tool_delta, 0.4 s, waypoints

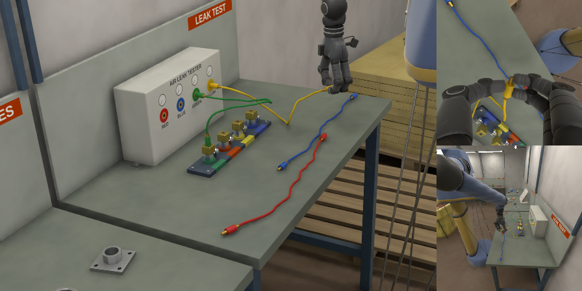R 312 727 1830, 0 100 -1, 33 -1 -95, 9, tips 0 -17 158, 15 15 159, -15 14 160. Base. Camera 852, -3 44 90, 100 7 0

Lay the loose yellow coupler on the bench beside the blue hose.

R547383529500501446491t500511494i500492496m500490495 B500500500
